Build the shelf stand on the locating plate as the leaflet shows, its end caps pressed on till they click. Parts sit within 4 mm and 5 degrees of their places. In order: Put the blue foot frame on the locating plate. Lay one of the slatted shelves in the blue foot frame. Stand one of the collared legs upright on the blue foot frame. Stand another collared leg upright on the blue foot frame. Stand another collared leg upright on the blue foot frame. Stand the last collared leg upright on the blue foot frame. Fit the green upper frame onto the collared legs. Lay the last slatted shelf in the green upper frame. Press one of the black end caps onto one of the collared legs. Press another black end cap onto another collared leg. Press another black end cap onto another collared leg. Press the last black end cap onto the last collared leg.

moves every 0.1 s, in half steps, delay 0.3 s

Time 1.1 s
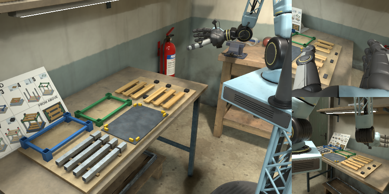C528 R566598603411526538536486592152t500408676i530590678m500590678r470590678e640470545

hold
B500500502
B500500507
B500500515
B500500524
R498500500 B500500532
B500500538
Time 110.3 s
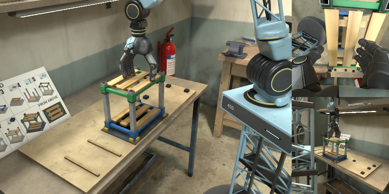C528 R489607503499600501416499555104t500435676i530562678m500562678r470562678e575472460

Rt500481502i500538494m500518501r500537494
Rt500478501i500551484m500521501r500551484
Rt500479499i500544480m500520499r500544480
Rt500488498i500527484r500528483
Rt500493498i500512491
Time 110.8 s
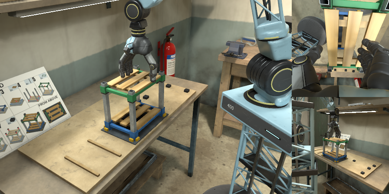C528 R489607503500600501416499555127t500424678i530589676m500575680r470588676e575472460

hold
Rt500498499
R499498504t500503500m500497500
R500494512502500502500t500507500m500493500
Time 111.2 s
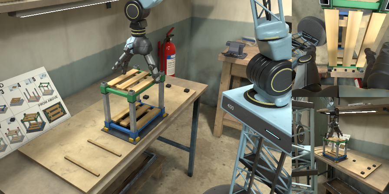C528 R489607503500600501416499555152t500409677i530624658m500590678r470624658e575472460

R499490522503498504500t500509500m500490500
R500488530503496504500t500510499m500490499
R501486538505496507500t500509499m500490499
R500484550505496509500t500508499m500490499
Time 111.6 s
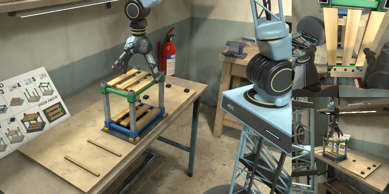C528 R489606505498600502416497554146t500414677i530625657m500583679r470624657e576471461

R503482557507496509500t500507500m500489500
R504484563507496509500t500507500m500489500
R504488563507496511500t500507500m500489500
R506492563507496511500t500507500m500489500
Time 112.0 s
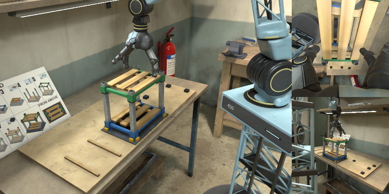C528 R489603513493600505415492552125t500423676i530625657m500572678r470624657e577471462

R508498562507496511500t500508499m500489500
R510504562507498511500t500508499m500488500
R512512562505498511500t500509500m500488498
R514518560505498511500t500509500m500488493
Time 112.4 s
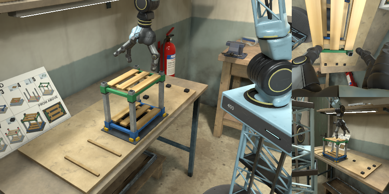C528 R490601528485598509414482548102t500432676i530625657m500557678r470625657e580470466

R515526558503498510500t500509500m500488488
R517530555501500510500t500509500m500489485
R520536551501500508500t500509500m500490489
R518540547501500508500t500510497m500491494
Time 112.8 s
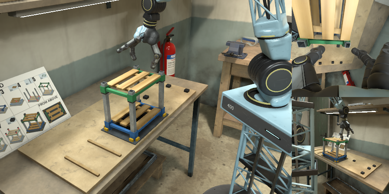C528 R492604541477597512415474546076t500441676i530625657m500541671r470625657e578471470

R518544545499500508500t500511492m500497498
R517546542497500506500t500512486m500497499
R517548540497502506500t500511485m500498500
R515550536497502506500t500510489m500498500
